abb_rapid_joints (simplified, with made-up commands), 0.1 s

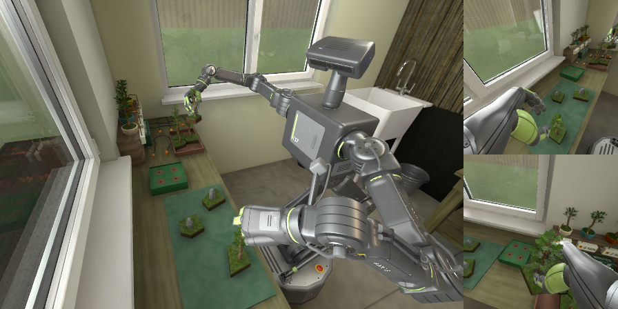R joints 95 94 -79 95 115 -65 12, 432 -445 270, 3 51 -86, 100 -5 0, 1, tips 15 38 124, 24 52 125, 6 57 125, -10 43 55, -22 42 50. L joints 57 64 -25 98 106 -87 10, 446 282 293, -20 -42 -88, -87 49 -3, 27, tips 15 -26 124, 24 -67 125, 6 -68 125, -10 -40 66, -21 -39 60. Torso joints 309. Base. Camera 624 546 707, -31 -76 -58, -93 36 3
T_ROB_R: MoveAbsJ [95.2,93.7,-79.5,94.8,114.5,-65.1,12.2], v10, fine, tool0;
T_ROB_R: g_MoveTo 1.2;
T_ROB_R: Set_thumb [14.6,38.2,123.6];
T_ROB_R: Set_index [24.4,52.1,124.6];
T_ROB_R: Set_middle [6.0,56.8,124.8];
T_ROB_R: Set_ring [-9.8,43.3,55.5];
T_ROB_R: Set_little [-21.7,41.8,50.4];
T_ROB_L: MoveAbsJ [57.4,64.1,-24.7,98.2,105.5,-86.6,10.4], v10, fine, tool0;
T_ROB_L: g_MoveTo 26.9;
T_ROB_L: Set_thumb [14.9,-25.8,124.1];
T_ROB_L: Set_index [23.8,-67.5,125.2];
T_ROB_L: Set_middle [6.1,-67.8,125.2];
T_ROB_L: Set_ring [-10.2,-40.2,65.9];
T_ROB_L: Set_little [-21.4,-38.8,59.7];
Set_torso [309.4];
Set_base [0.0,0.0,0.0];

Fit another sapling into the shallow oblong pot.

T_ROB_R: MoveAbsJ [94.4,96.0,-78.3,88.6,115.2,-67.5,7.4], v400, fine, tool0;
T_ROB_R: g_MoveTo 0.0;
T_ROB_R: Set_thumb [15.4,50.3,119.3];
T_ROB_R: Set_index [22.9,47.5,122.6];
T_ROB_R: Set_middle [5.7,49.0,121.1];
T_ROB_R: Set_ring [-9.9,43.6,55.3];
T_ROB_R: Set_little [-21.1,41.4,50.8];
T_ROB_L: g_MoveTo 27.2;
T_ROB_L: Set_thumb [15.5,-25.5,124.1];
T_ROB_L: Set_index [23.8,-68.1,125.3];
T_ROB_L: Set_ring [-10.3,-40.4,65.4];
T_ROB_L: Set_little [-21.0,-38.8,59.8];
Set_base [0.1,-0.2,0.0];
